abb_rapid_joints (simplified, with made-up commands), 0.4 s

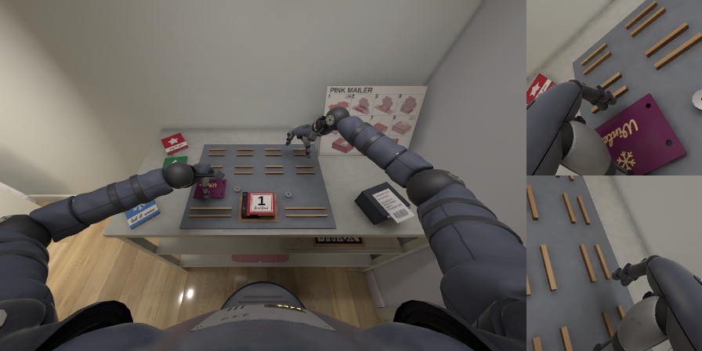R joints 64 31 -65 66 76 -54 -18, 680 -151 90, 1 1 -100, 71 70 2, 96, tips 15 -9 124, 24 102 126, 6 102 125, -10 40 66, -21 39 59. L joints 49 53 -71 114 28 -68 67, 523 213 50, 1 0 -100, -100 -2 -1, 95, tips 15 8 124, 24 -102 125, 6 -102 125, -10 -40 66, -21 -39 60. Torso joints 711. Base. Head 0 52. Camera 125 0 616, 61 0 -79, 0 -100 0
T_ROB_R: MoveAbsJ [63.7,30.6,-64.6,65.7,76.4,-54.1,-18.3], v10, fine, tool0;
T_ROB_R: g_MoveTo 96.0;
T_ROB_R: Set_thumb [15.5,-8.8,124.1];
T_ROB_R: Set_index [23.8,102.0,125.6];
T_ROB_R: Set_middle [6.4,102.3,125.1];
T_ROB_R: Set_ring [-10.2,40.0,66.1];
T_ROB_R: Set_little [-21.2,39.0,59.4];
T_ROB_L: MoveAbsJ [48.5,52.9,-70.7,113.6,28.0,-67.9,66.5], v10, fine, tool0;
T_ROB_L: g_MoveTo 95.3;
T_ROB_L: Set_thumb [14.8,8.3,124.0];
T_ROB_L: Set_index [23.7,-101.6,125.4];
T_ROB_L: Set_middle [6.4,-102.4,125.4];
T_ROB_L: Set_ring [-10.1,-40.3,66.1];
T_ROB_L: Set_little [-21.0,-39.3,59.8];
Set_torso [711.5];
Set_base [0.0,0.0,0.0];
Set_head [-0.1,52.1];

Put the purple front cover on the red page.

T_ROB_R: MoveAbsJ [63.7,30.6,-64.6,65.8,76.4,-54.1,-18.3], v10, fine, tool0;
T_ROB_R: Set_thumb [15.6,-8.8,124.1];
T_ROB_R: Set_index [23.7,102.3,125.6];
T_ROB_R: Set_middle [6.4,102.1,125.0];
T_ROB_R: Set_ring [-10.2,40.0,66.2];
T_ROB_R: Set_little [-20.9,39.0,59.4];
T_ROB_L: MoveAbsJ [46.5,52.0,-71.3,111.3,25.6,-65.7,67.1], v60, fine, tool0;
T_ROB_L: g_MoveTo 95.2;
T_ROB_L: Set_thumb [14.6,8.3,124.0];
T_ROB_L: Set_middle [6.3,-101.8,125.2];
T_ROB_L: Set_ring [-10.1,-40.3,65.9];
T_ROB_L: Set_little [-20.7,-39.4,59.8];
Set_head [0.0,52.0];
